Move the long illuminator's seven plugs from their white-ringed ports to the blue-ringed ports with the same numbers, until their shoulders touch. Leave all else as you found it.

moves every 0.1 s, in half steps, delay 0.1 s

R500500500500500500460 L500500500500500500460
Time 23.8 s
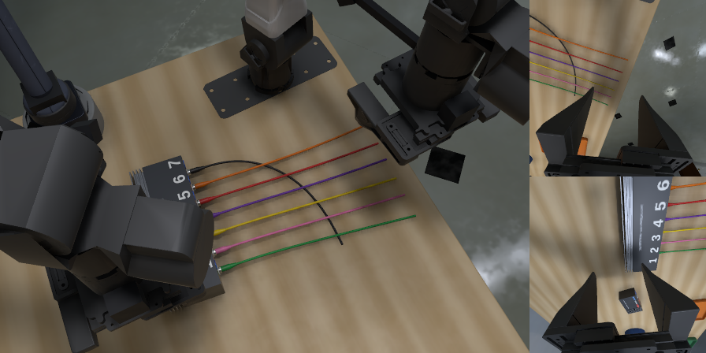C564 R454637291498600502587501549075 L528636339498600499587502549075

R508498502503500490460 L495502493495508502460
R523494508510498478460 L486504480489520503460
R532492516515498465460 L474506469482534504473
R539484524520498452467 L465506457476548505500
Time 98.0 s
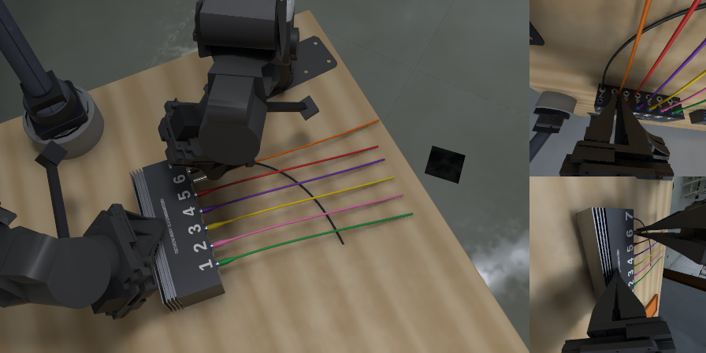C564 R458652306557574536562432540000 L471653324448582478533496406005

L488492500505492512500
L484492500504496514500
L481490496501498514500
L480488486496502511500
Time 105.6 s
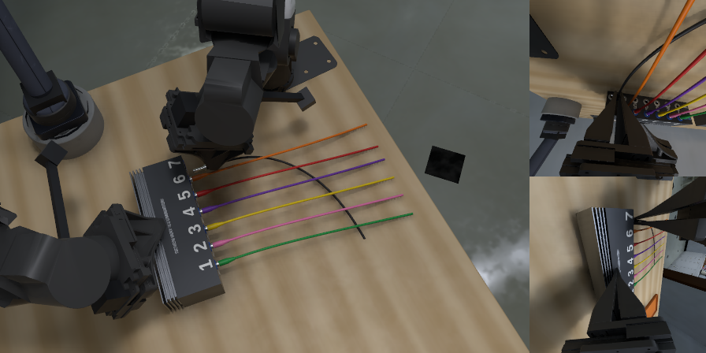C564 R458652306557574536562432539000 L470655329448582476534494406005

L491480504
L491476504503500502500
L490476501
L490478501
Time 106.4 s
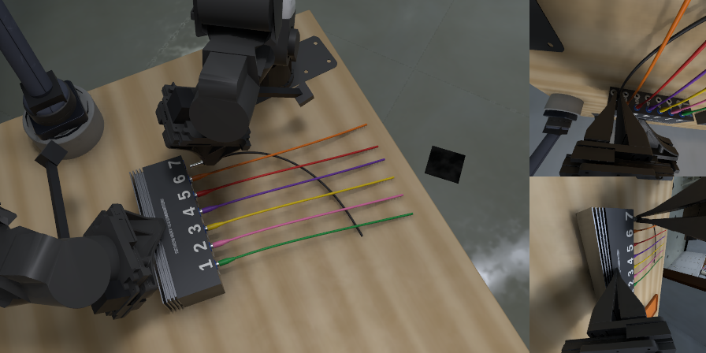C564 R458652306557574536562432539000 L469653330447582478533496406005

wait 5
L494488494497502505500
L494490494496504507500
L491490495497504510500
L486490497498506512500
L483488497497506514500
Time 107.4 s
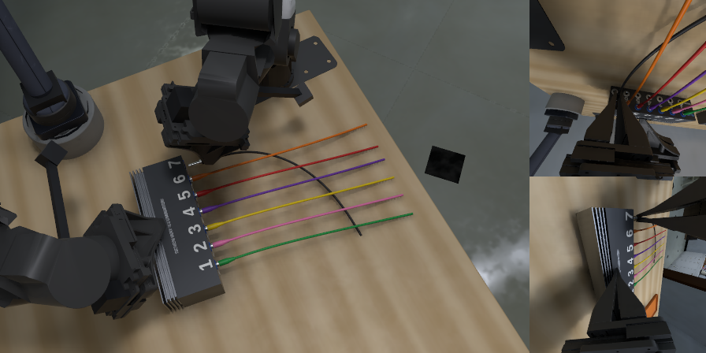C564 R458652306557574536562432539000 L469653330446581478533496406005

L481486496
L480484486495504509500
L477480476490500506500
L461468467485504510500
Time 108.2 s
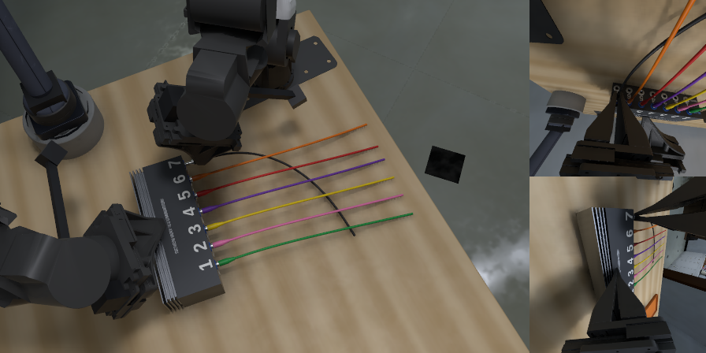C564 R458652306557574536562432539000 L466652329445581479531496405005

hold
R339680476469506588500 L428432441472510533500
R337694475464504592500 L401412423466514540500
R338698473462506591500 L390404418461516545500
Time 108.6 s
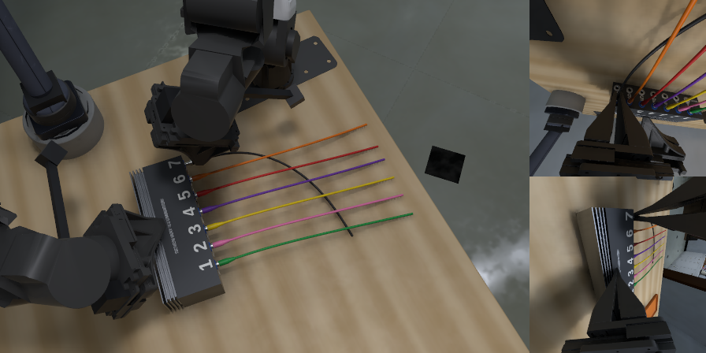C564 R458652306557574536562432540000 L465652329445581479532496405005

R339698471462506591500 L388400418459520548500
L391400420
L400404425
L421422441467518539500
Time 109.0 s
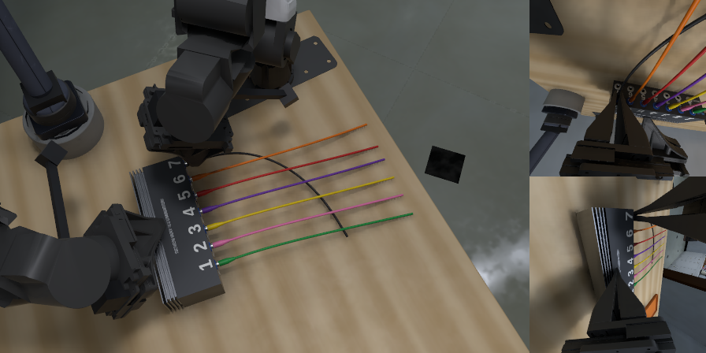C564 R458652306557574536562432540000 L464652328446582479533497406005

R339694471 L442446460477512528500
R339680471469506588500 L467466477486508517500
R341666472472506585500 L489486491494502506500
R341662472474506586500 L508498507503498495500
L521506516507496488500
R341662472 L514502508502498492500
R340664474474506586500 L504496500499500497500
L501494498497500501500
L499494497
hold
hold
L499494497498500499511
hold
hold
L501494498
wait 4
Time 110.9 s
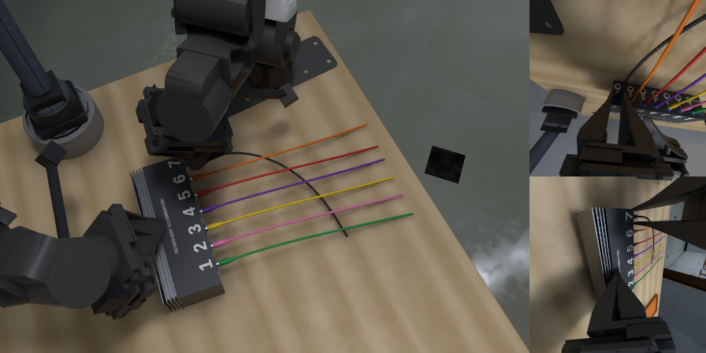C564 R458652306557574536562432540000 L464652329447582480533498406016

R348662476474506582500 L501490498497500501500
R362656480475506578500 L502480501498502503500
R381644483478506568500 L504470505
R399628484480506560500 L507460513501506503500
R417612485483506550500 L513446514501508503500
R433596488486504541500 L518434517501510503500
R455574491488504530500 L527430517503512502500
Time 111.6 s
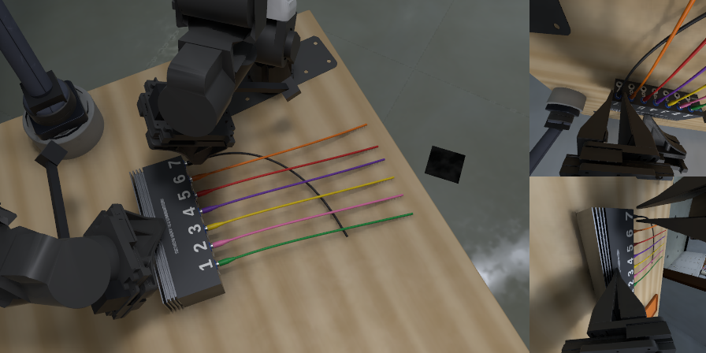C564 R459651306558573536561431540000 L465649330447582480533498406016

R478546494491502516500 L535428515
R487524495494502510500 L542428507
R485510494 L548430500503508502500
R477488492 L547438494503506502500
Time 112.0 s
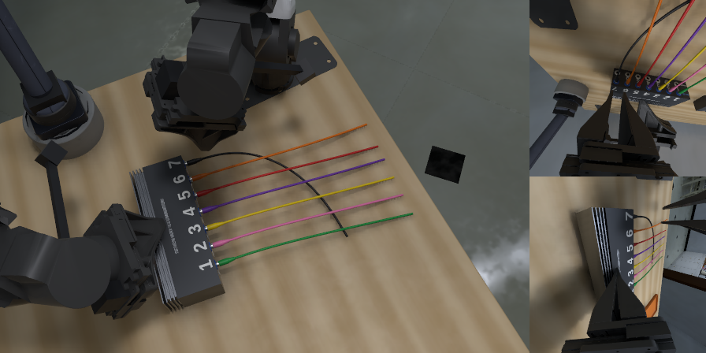C564 R459650306559572537560430539000 L470639329447582480532497405016

R467462486 L543450490501504503500
R456436480492502509500 L531462490501504503500
R452414475 L520472493500502504500
R460406473 L510480494
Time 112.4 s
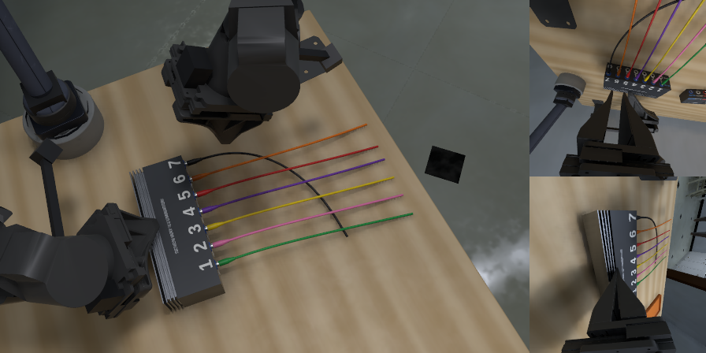C564 R455647306556575536564434539000 L478632326448583479534497406016

R466420474
R470448483 L497488496498504503500
R474472492
hold
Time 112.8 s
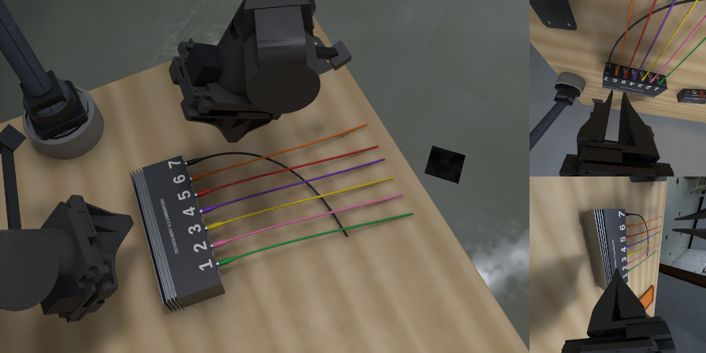C564 R453637302558574533562433540000 L479631326448583479534498406016

hold
hold
hold
hold
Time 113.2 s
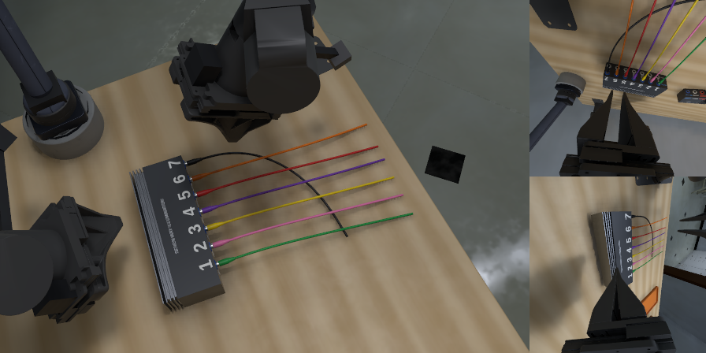C564 R450638302555576534565435540000 L479631326448583480534498406016

hold
hold
hold
hold
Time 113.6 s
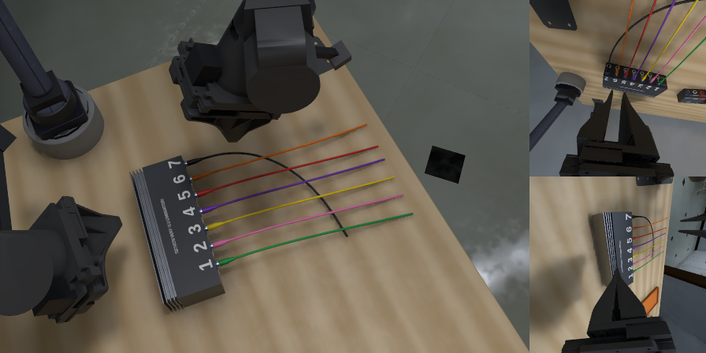C564 R450638302555576534565436540000 L479631326448583479534498406016

hold
hold
hold
hold
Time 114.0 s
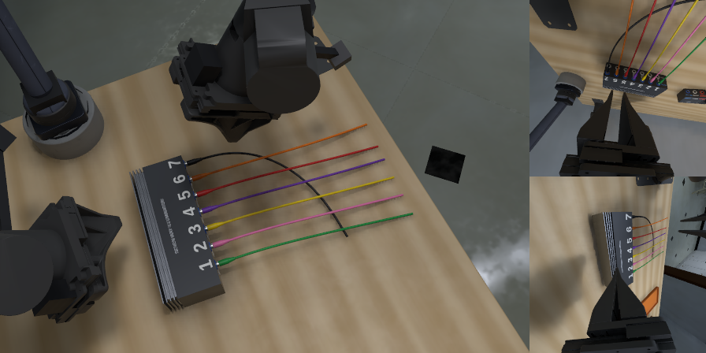C564 R450638302555576534565436540000 L479631326448583479534498406016

done
